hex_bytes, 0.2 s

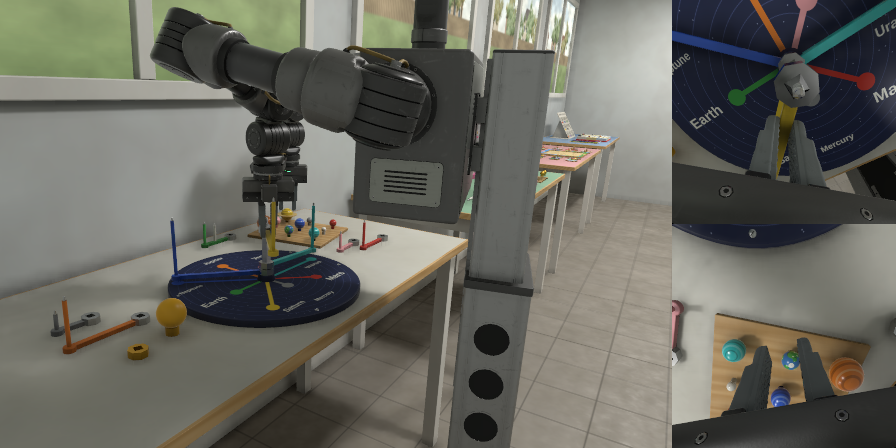R -130 348 1476, 0 100 0, -100 0 -6, 26. L -142 323 1115, 0 100 0, 98 0 21, 11. Base. Camera 469, 1 26 97, 100 -3 0

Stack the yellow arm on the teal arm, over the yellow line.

800800800800800800C2F7FE7F89C2800800800FF6800800800
